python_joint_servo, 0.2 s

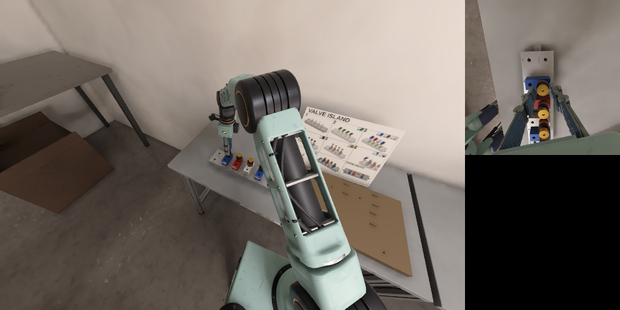R joints -46 50 -7 75 6 56 120, 479 404 97, 0 -1 -100, 99 15 0, 36. Torso joints 436. Base. Head 24 50. Camera -10 166 694, 59 26 -77, 40 -92 0
arm.servo_j([-0.811, 0.868, -0.129, 1.301, 0.112, 0.983, 2.086])
arm.gripper.move(0.036)
torso.move(0.436)
base.move(0.000, 0.000, 0.000)
head.move(0.413, 0.874)

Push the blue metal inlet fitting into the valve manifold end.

arm.servo_j([-0.802, 0.819, -0.122, 1.335, 0.101, 0.996, 2.041])
